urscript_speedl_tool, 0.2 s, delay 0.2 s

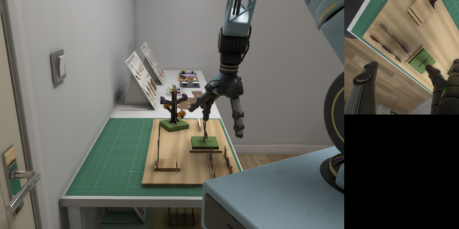R 173 378 1033, -5 100 6, -64 -8 76, 129, tips 0 -76 183, 30 125 157, 0 76 182, -30 125 157. Camera 538, 0 32 95, 100 0 0

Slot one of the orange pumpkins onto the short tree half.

speedl(in_tool([0.049, -0.009, 0.007, -0.03, 0.18, -0.74]), a=5)
rq_move(39)
set_thumb([0.000, 0.036, 0.000])
set_index([0.000, 0.000, 0.000])
set_middle([0.000, -0.032, -0.001])
set_ring([0.000, 0.000, 0.000])
